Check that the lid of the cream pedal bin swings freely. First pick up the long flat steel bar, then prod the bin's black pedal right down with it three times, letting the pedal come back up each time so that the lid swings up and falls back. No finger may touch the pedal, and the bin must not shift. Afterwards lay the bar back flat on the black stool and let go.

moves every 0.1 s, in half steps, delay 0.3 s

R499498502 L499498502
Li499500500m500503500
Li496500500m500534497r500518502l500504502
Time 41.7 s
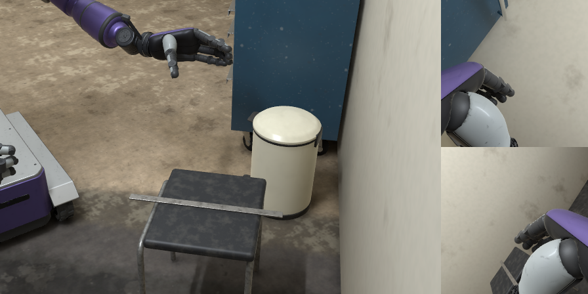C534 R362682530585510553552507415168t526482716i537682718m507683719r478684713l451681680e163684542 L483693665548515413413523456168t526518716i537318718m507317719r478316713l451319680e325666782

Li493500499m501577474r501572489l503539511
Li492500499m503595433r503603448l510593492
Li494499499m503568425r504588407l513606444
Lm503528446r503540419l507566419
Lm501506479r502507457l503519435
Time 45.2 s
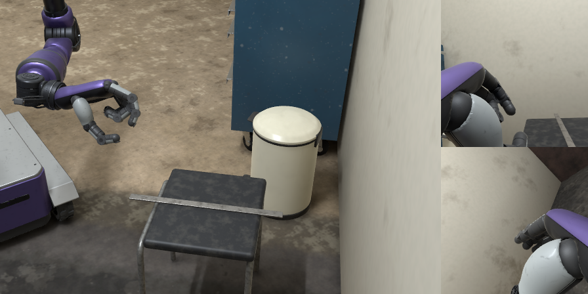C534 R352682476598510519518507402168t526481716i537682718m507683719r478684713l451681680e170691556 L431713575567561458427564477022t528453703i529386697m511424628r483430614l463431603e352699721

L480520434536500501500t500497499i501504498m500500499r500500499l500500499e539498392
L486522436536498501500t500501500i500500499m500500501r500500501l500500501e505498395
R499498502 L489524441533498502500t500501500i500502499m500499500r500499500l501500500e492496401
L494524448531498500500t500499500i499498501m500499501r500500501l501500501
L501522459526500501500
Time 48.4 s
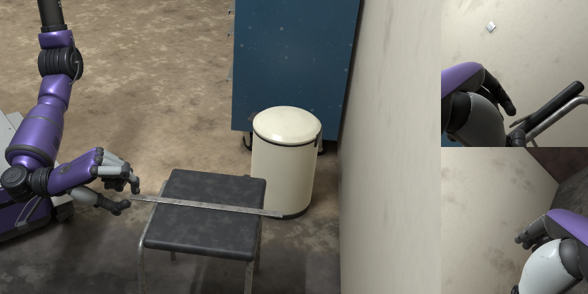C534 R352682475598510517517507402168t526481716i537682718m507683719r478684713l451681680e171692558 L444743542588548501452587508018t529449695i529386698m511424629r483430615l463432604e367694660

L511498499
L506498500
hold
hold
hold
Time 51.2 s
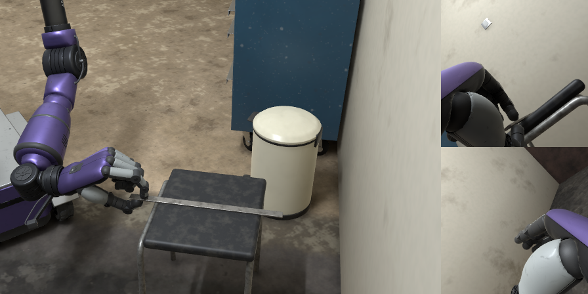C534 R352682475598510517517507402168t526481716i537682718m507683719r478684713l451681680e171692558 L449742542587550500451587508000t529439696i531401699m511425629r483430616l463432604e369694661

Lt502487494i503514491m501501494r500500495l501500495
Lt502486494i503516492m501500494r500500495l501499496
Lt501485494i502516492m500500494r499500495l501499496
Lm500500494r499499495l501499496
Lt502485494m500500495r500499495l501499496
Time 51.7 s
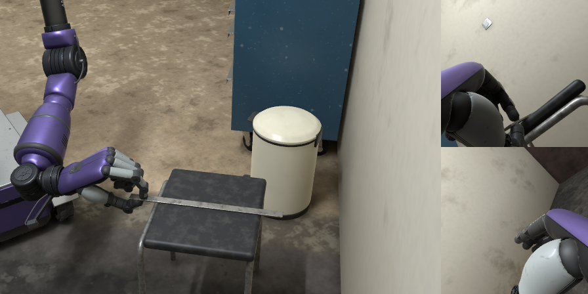C534 R352682475598510517517507402168t526481716i537682718m507683719r478684713l451681680e171692558 L449742542587549500451587508000t530437695i533403698m511425625r483429611l463431600e369694661

Lm500500495r500499495l500499496
Lm500500495r500499495l500499496
L500498503t502484493m500500495r499499495l500499496
L499486502502500504500m500499496r499499496l500499496e508498494
L499472502500500506500m500498497r499498497l500499497e510500501
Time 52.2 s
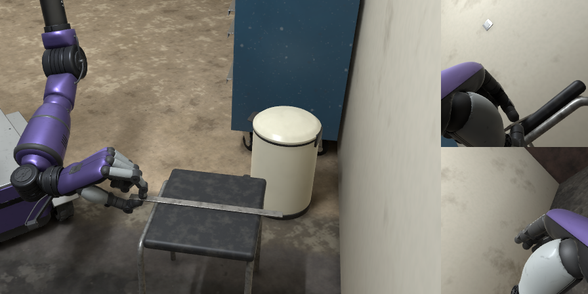C534 R352682475598510517517507402168t526481716i537682718m507683719r478684713l451681680e171692558 L449742542588548499452587508000t529437696i532404697m511424615r483429603l462429593e369694660

L497454500501500508500e506500508
L496442502502500510500m500498498r500497499l500499499e505500510
L496430502502500510500e508500509
L499420502501500511500e509502505
L506408500501498511500e510500498
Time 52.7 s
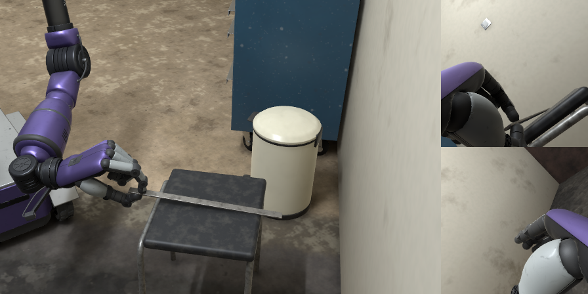C534 R352682475598510517517507402168t526481716i537682718m507683719r478684713l451681680e171692557 L449734542585553500448585509000t529436695i532404697m511422610r482426599l461427589e372695665

L508400499501498511500e512496489
L511396499501498511500e514492483
L514396499501498511500e514490475
L518398497501498511500e514488468
L524398497501498511500e517484462
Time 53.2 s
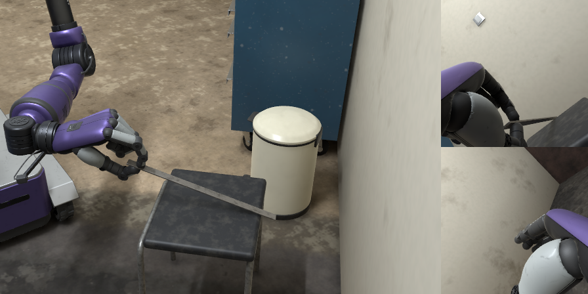C534 R352682475598510517517507402168t526481716i537682718m507683719r478684713l451681680e171692557 L449712542578562501438578511000t530435695i532406697m511421609r483425598l461427589e374696669

L529398496501498511500e520480454
L534400494501500511500e523478448
L539404494502500513500t502487495i503513494r499499499e527474444
L546404495501498511500e532468438
L553406493500498513500e536462433
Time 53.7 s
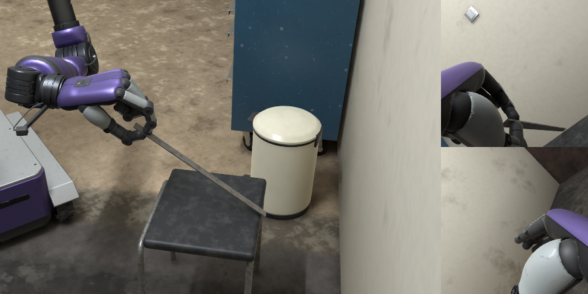C534 R352682475598510517517507402168t526481716i537682718m507683719r478684713l451681680e171692558 L457683541567574503426567513000t530433694i532406696m511421609r483425598l461427589e380691660

L560412491501498514500e538458433
L569420490501500514500e544452435
L574426490501500514500
L582434490500500513500t502487495i501513493
L586440489499500510500
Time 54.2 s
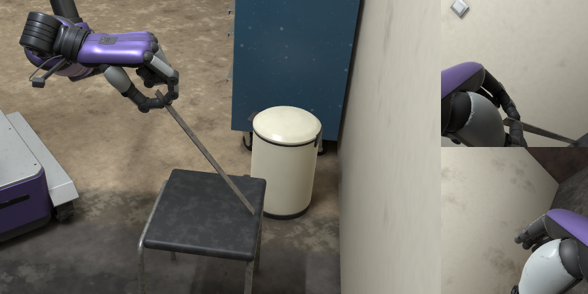C534 R352682475598510517517507402168t526481716i537682718m507683719r478684713l451681680e171692558 L472660538555584505417553514000t530432694i533407697m511421609r482425598l461427589e390681643

L579442491499500507500
L566440493499500504500
L551440496497500500500
L539444497
L528454498
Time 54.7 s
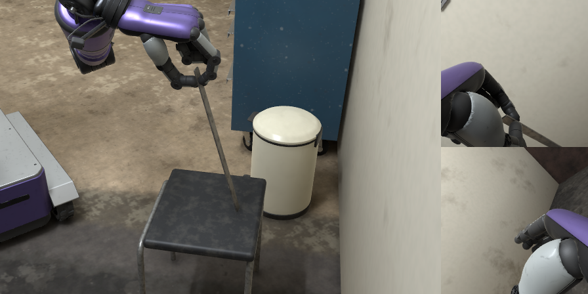C534 R352682475598510517516507402168t526481716i537682718m507683719r478684713l451681680e171692558 L491646535543590508410541515000t529432694i532407698m511421609r482425598l461427589e400668630

L518464500e520486498
L510478501e513494503
hold
hold
L499496502498500496500
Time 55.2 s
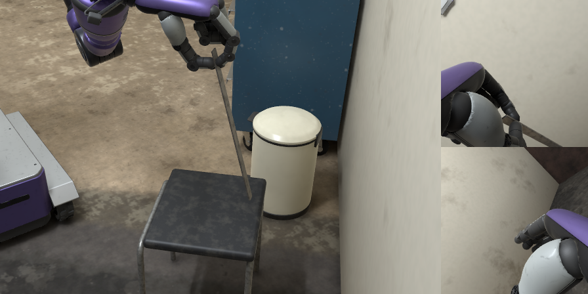C534 R352682475598510517517507402168t526481716i537682718m507683719r478684713l451681680e171692558 L500635534542590507410541515000t529432694i532407698m511421609r482425598l461427589e408658624

L499496504
L497492516
L495488527
L495482540
L494482550
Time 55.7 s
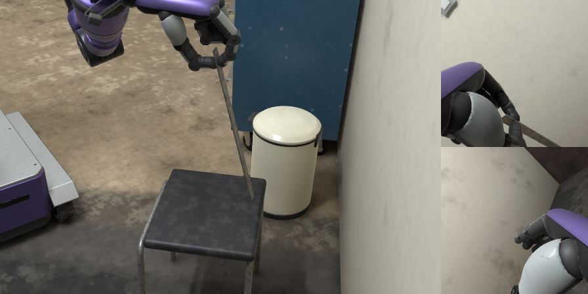C534 R352682475598510517517507402168t526481716i537682718m507683719r478684713l451681680e171692558 L500635535544590507411542515000t529432694i532407698m511421609r482425598l461427589e408659626

L495484561500498500500
L494488569502496501500
L492492580
L492498590503494503500
L493506599503492503500e508522546
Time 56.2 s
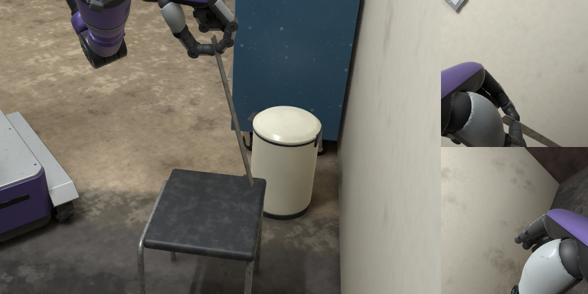C534 R352682475598510517517507402168t526481716i537682718m507683719r478684713l451681680e171692557 L499631549544589506411543514000t529432694i532407698m511421609r482425598l461427589e410664634

L493514599503492503500
L493520601503492503500
L494524600505492504500
L494530597505492504500t505487495i503514492
L494534597506492502500
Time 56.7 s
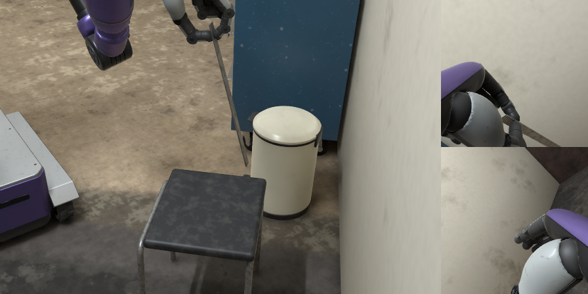C534 R352682475598510518517507402168t526481716i537682718m507683719r478684713l451681680e171692557 L497635576544590507410543511000t529432694i532407698m511421609r482425598l461427589e410674650

L494538597506490502500
L495540595503490503500
L496544591503492503500
L496546591505492504500
L496548591505490504500
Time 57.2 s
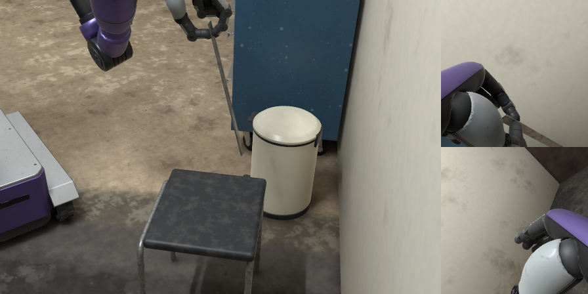C534 R352682475598510518517507402168t526481716i537682718m507683719r478684713l451681680e171692557 L495645603542590509409541506000t529432694i532407698m511421609r482425598l461427589e405684671

L498550590503490503500
L497554587
L497556587503492500500
L499556585503490500500
L500558584502492501500
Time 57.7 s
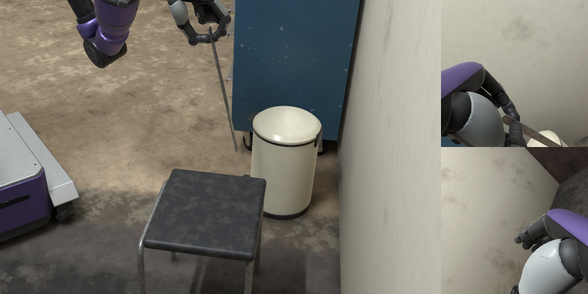C534 R352682475598510517517507402168t526481716i537682718m507683719r478684713l451681680e171692557 L494658625539591512408539502000t529432694i532407698m511421609r482425598l461427589e397691689

L500562581503492503500
L501564579503492500500
L502564578
L504566576501494498500
L505570575501494498500e443498549
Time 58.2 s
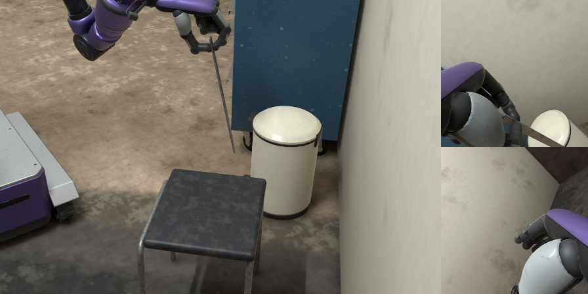C534 R352682475598510517517507402168t526481716i537682718m507683719r478684713l451681680e171692557 L494677650536592514407537497000t529432694i532407698m511421609r482425598l461427589e379696718

L506574570501494498500
L508576567
L512576563503496497500
L513578556
L515578547500496497500e469496515
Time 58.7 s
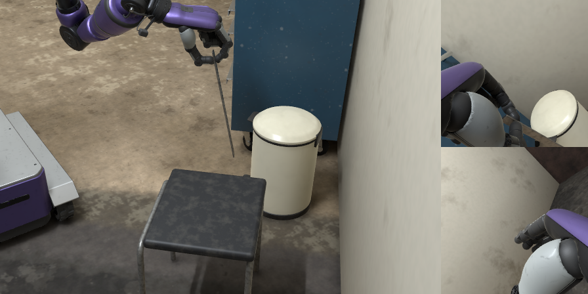C534 R352682475598510517517507402168t526481716i537682718m507683719r478684713l451681680e171692557 L497698670535592516407536494000t529432694i532407698m511421609r482425598l461427589e362694738

L519572537e477500502
L519566524e488502498
L518556516e498504493
L518546510e503504487
L516536503e509504484
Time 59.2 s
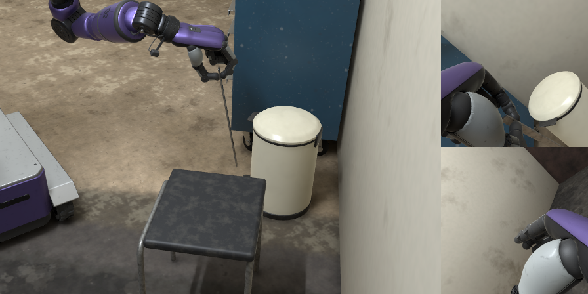C534 R352682475598510517517507402168t526481716i537682718m507683719r478684713l451681680e171692558 L501717681534593517407535492000t529432694i532407698m511421609r482425598l461427589e354692745

L513526500e510506482
L508518499e510506482
L504510498e510506485
Le509504486
hold
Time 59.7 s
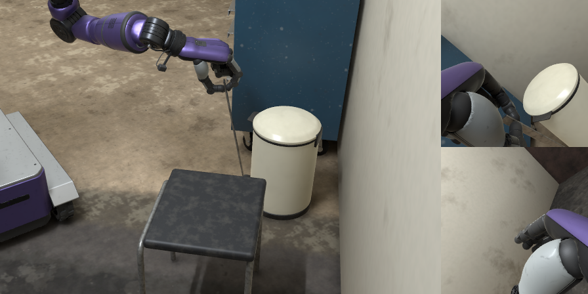C534 R352682475598510517517507402168t526481716i537682718m507683719r478684713l451681680e171692558 L506730683534592517407536492000t529432694i532407698m511421609r482425598l461427589e353692745

hold
hold
hold
L500496500t505487496i502514492
hold
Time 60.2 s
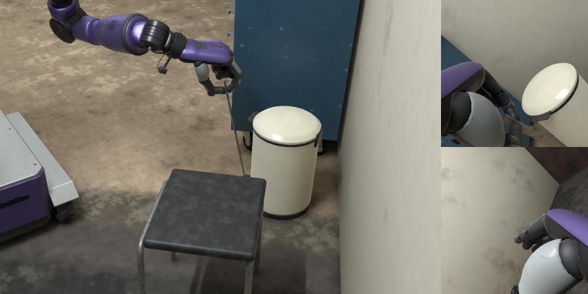C534 R352682475598510517517507402168t526481716i537682718m507683719r478684713l451681680e171692558 L506730683535592517407536492000t529432694i532407698m511421609r482425598l461427589e353692745

L500498500
hold
hold
hold
L500498506
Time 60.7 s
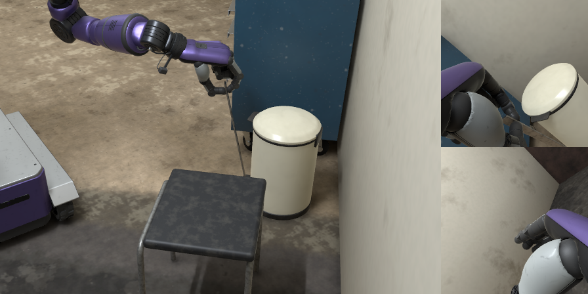C534 R352682475598510517517507402168t526481716i537682718m507683719r478684713l451681680e171692558 L507731683535592517407537492000t530432695i532407698m511421609r482425598l461427589e353692745

L502500510
L502504513
L504506514
L504508514
L502510513
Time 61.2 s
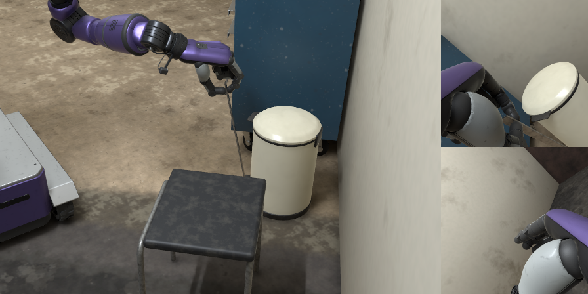C534 R352682475598510517517507402168t526481716i537682718m507683719r478684713l451681680e171692558 L507731684535592517407537492000t530432695i532407698m511421609r482425598l461427589e353692745

L501510511
L500510506
L500510503e506506484
L499510502e506508481
L499510502e506506484
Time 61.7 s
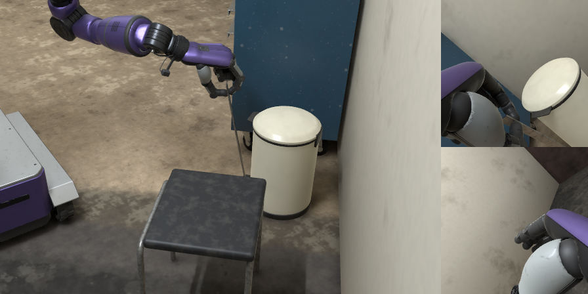C534 R352682475598510517517507402168t526481716i537682718m507683719r478684713l451681680e171692558 L508735687535592517407536492000t530432695i532407698m511421609r482425598l461427589e352691748

L497512500e506506487
L497512500e506506487
L499518502e506506484
L499524502e506506484
L497530503e506506484
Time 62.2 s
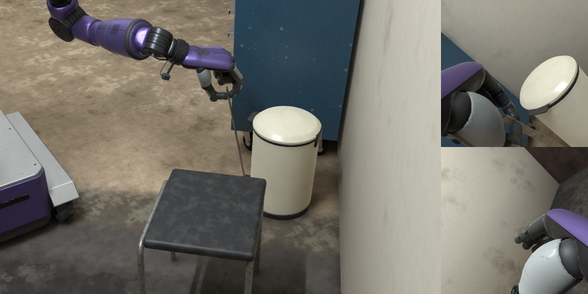C534 R352682475598510517517507402168t526481716i537682718m507683719r478684713l451681680e171692558 L508738687535592517407537492000t530432695i532407698m511421609r482425598l461427589e351692746

L497532503e503506484
L499534504e504506483
L497534503e504508483
L497534503t501486494e504508483
L497534503e503508481
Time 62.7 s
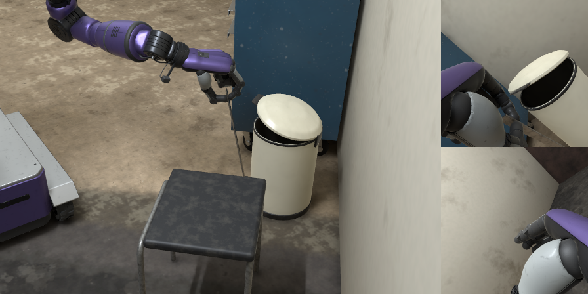C534 R352682475598510517517507402168t526481716i537682718m507683719r478684713l451681680e171692558 L509741687535592517407537492000t530433695i532407696m511421609r482425598l461427589e351692746

L497534503e504506483
L497532503e504506483
L497528503e506508481
L497526503e506508481
L497524503e507506482
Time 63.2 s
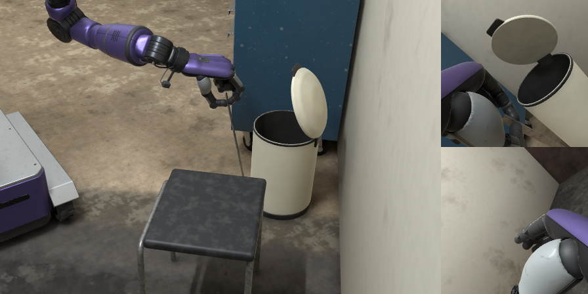C534 R352682475598510517517507402168t526481716i537682718m507683719r478684713l451681680e171692558 L508746687535592517407537492000t529433694i532407697m511421609r482425598l461427589e350692745

Le509504484
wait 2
L499508504
L499496504
L500482503
L500468500e515502492
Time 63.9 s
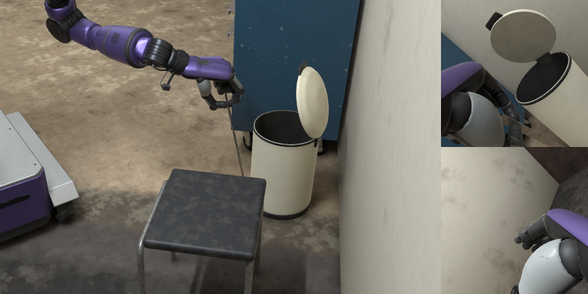C534 R352682475598510517517507402168t526481716i537682718m507683719r478684713l451681680e171692558 L508748687535592517407537492000t527432694i532408696m511421609r482425598l461427589e350692745

L498460499e516502490
L497462500e518502491
L499470502e516502493
L500478500e518502491
L500488503e516504490
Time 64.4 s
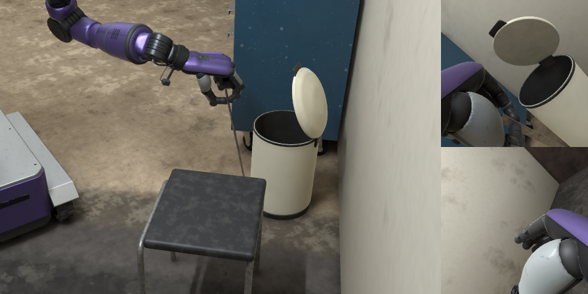C534 R352682475598510517517507402168t526481716i537682718m507683719r478684713l451681680e171692558 L508742687535592517407537492000t528433695i532408697m511421609r482425598l461427589e350692746

Le512504489
hold
hold
hold
hold
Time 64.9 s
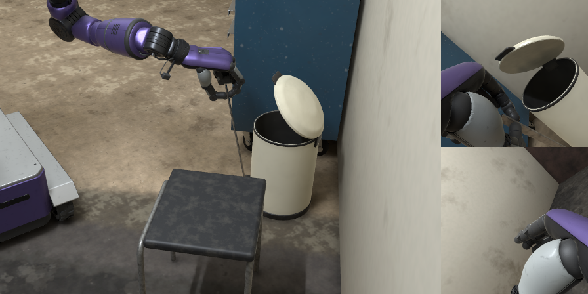C534 R352682475598510517517507402168t526481716i537682718m507683719r478684713l451681680e171692558 L508738687535592517407536492000t528433695i532408697m511421609r482425598l461427589e351692747

hold
hold
hold
hold
hold
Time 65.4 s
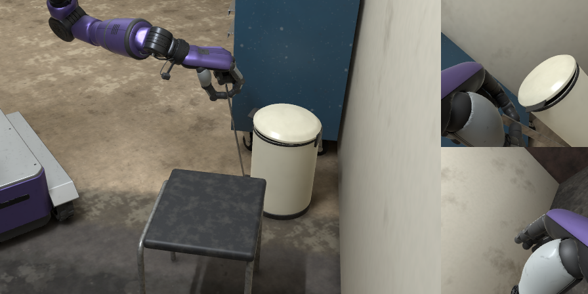C534 R352682475598510517517507402168t526481716i537682718m507683719r478684713l451681680e171692558 L508738687535592517407537492000t528433695i532408697m511421609r482425598l461427589e351692747

hold
hold
L497496500
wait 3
L499504502
L499512502
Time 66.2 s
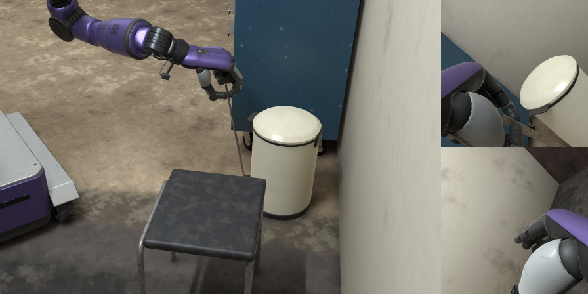C534 R352682475598510517517507402168t526481716i537682718m507683719r478684713l451681680e171692558 L508738687535592517407537492000t528433695i532408697m511421609r482425598l461427589e351692747

L499516502
L499514502
L497516500
L499524502
L497530503e503508481
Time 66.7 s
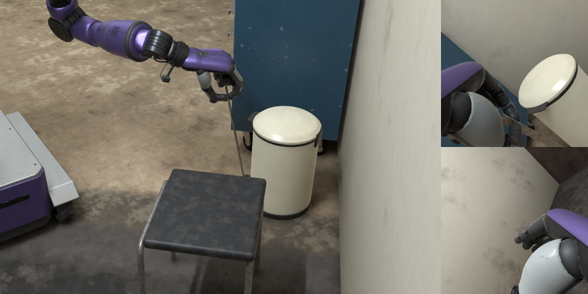C534 R352682475598510517517507402168t526481716i537682718m507683719r478684713l451681680e171692558 L508740687535592517407537492000t528432694i532407697m511421609r482425598l461427589e351692746

L497534503e501508480
L497536503e503508481
L497536503e504508483
L497534503e504508483
L499532504e504506483
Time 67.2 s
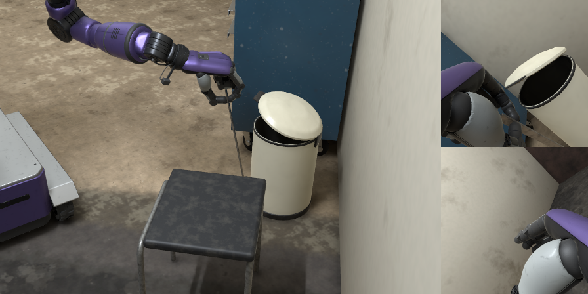C534 R352682475598510517517507402168t526481716i537682718m507683719r478684713l451681680e171692558 L508743687535592517407537492000t527432694i532407697m511421609r482425598l461427589e350692745

L497528503e504506483
L497524503e506506484
Le506506484
hold
hold
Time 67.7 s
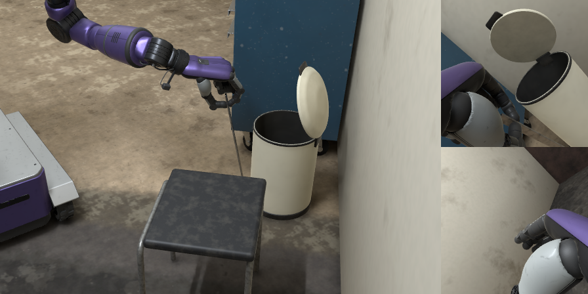C534 R352682475598510517517507402168t526481716i537682718m507683719r478684713l451681680e171692558 L508747687535592517407537492000t527433694i532408697m511421609r482425598l461427589e350692745

L497506503
L497496503
L500480503
L500466503
L500460500e516502493
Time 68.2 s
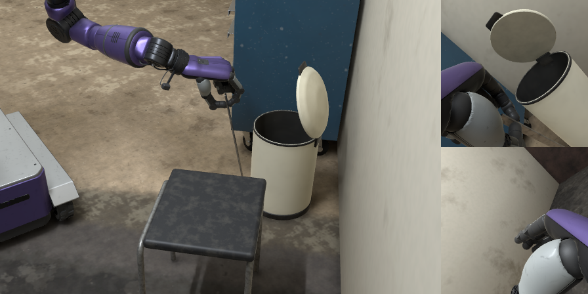C534 R352682475598510517517507402168t526481716i537682718m507683719r478684713l451681680e171692558 L508747687535592517407536492000t528433695i532408697m511421609r482425598l461427589e349692745

L497464500e516502490
L499470502e518502491
L500478500e516502490
L500490500e515504489
Le513504488
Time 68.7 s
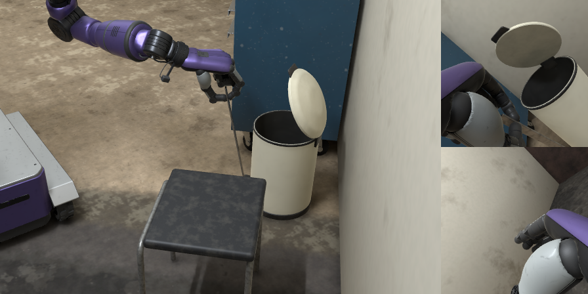C534 R352682475598510517517507402168t526481716i537682718m507683719r478684713l451681680e171692558 L508739687535592517407537492000t528433695i532408697m511421609r482425598l461427589e351692747

L499494502
hold
L499496502
hold
hold
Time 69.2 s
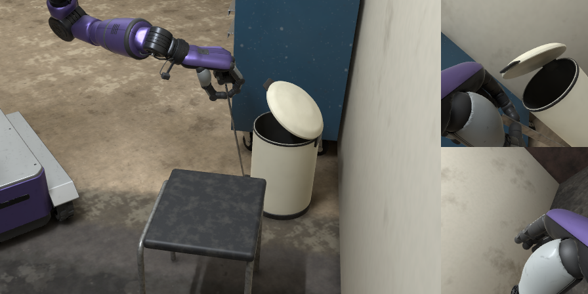C534 R352682475598510517517507402168t526481716i537682718m507683719r478684713l451681680e171692558 L508738687535592517407537492000t528433695i532408697m511421609r482425598l461427589e351691747

hold
hold
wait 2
L499504502
L499512502
L499516502
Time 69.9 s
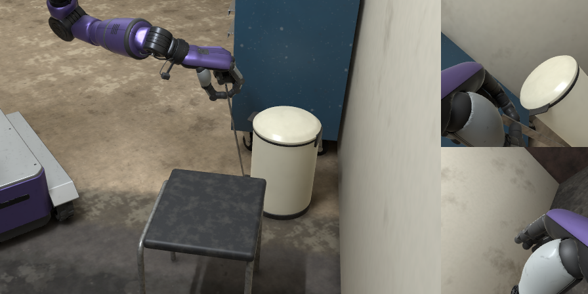C534 R352682475598510517517507402168t526481716i537682718m507683719r478684713l451681680e171692558 L508738687535592517407537492000t528433695i532408697m511421609r482425598l461427589e351691747

L499514502
L497516500e506508481
L497524500e504508480
L497530503e504508483
L499532504e503508484
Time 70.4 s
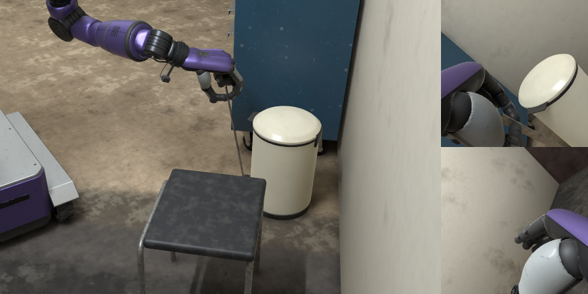C534 R352682475598510517517507402168t526481716i537682718m507683719r478684713l451681680e171692558 L508740687535592517407537492000t528432694i532407697m511421609r482425598l461427589e351692746

L497536503e503508484
L497536503e504506483
L496534505e504506483
L497532503e504506483
L497528503e504508483
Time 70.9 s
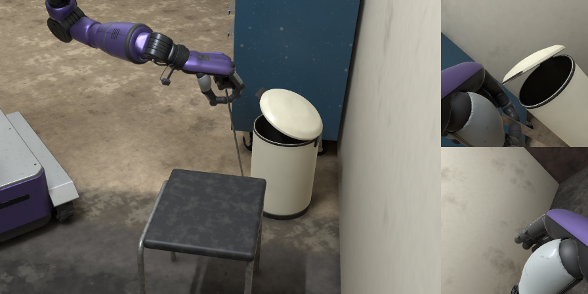C534 R352682475598510517517507402168t526481716i537682718m507683719r478684713l451681680e171692558 L508744687535592517407537492000t527432694i532407697m511421609r482425598l461427589e350692745

L497524503e504506483
Le506506484
hold
L499516504
hold
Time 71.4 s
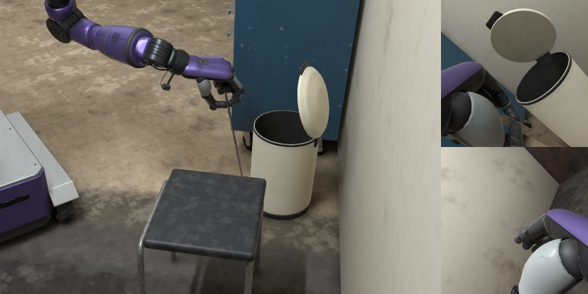C534 R352682475598510517517507402168t526481716i537682718m507683719r478684713l451681680e171692558 L508747687535592517407537492000t527433694i532408697m511421609r482425598l461427589e349692745

L499514504
L497502503
L497486503
L499462502
L499438502e519500496
L496424499e524500497
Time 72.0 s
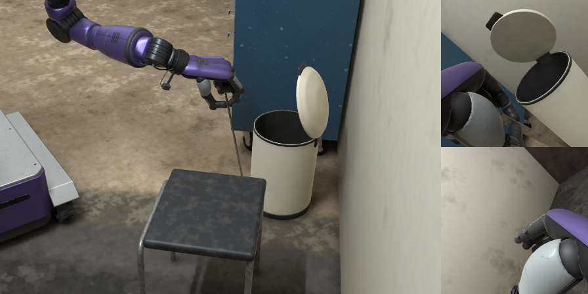C534 R352682475598510517517507402168t526481716i537682718m507683719r478684713l451681680e171692558 L508747687535592517407536492000t528433695i532408697m511421609r482425598l461427589e350692745

L493416496e528498498
L488404487e535500490
L485394474e541506480
L485394461e552512463
L487398450e563514451
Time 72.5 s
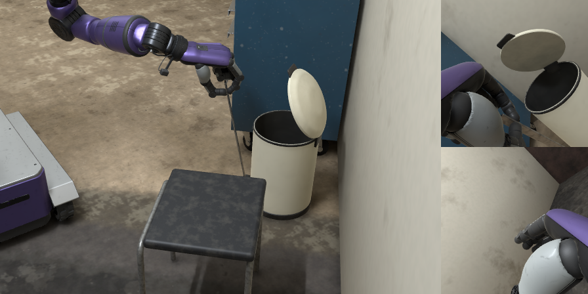C534 R352682475598510517517507402168t526481716i537682718m507683719r478684713l451681680e171692557 L507729686536592517408537492000t528433695i532408697m511421609r482425598l461427589e352691748

L488402440502502501500e572514440
L489406433e578512432
L491410427502504501500e583510426
L494412424e586508420
L493416421500504500500e586504413
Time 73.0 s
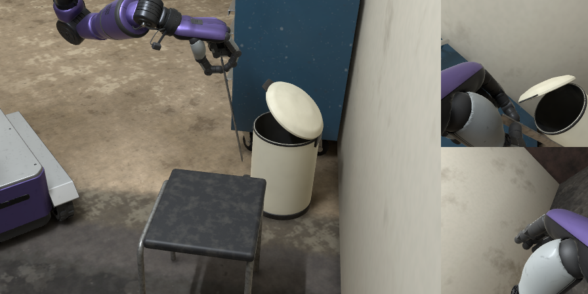C534 R352682475598510517517507402168t526481716i537682718m507683719r478684713l451681680e171692558 L503702673536592516408538493000t528433695i532408697m511421609r482425598l461427589e365694738

L493416418500506500500e585500409
L494418417499508502500e583494405
L497422414499508502500
L497424411
L495426410498506499500
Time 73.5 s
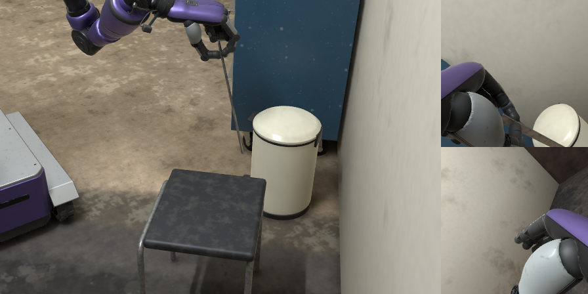C534 R352682475598510517516507402168t526481716i537682718m507683719r478684713l451681680e171692558 L501679651538591516408539496000t528433695i532408697m511421609r482425598l461427589e384695717

L497428408498508499500
L497430408497510500500
L496434405497510500500
L496436402497510497500
L497440401497508497500
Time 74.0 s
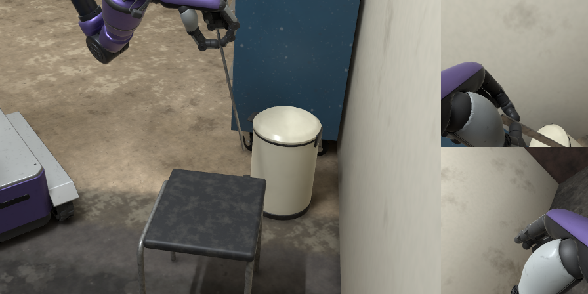C534 R352682475598510517516507402168t526481716i537682718m507683719r478684713l451681680e171692558 L501660626539591515408540501000t528433695i532408697m511421609r482425598l461427589e402689692

L497442401496508499500
L496446400496510499500
L496450400495510496500
L498456397495508496500
L498460394495508496500
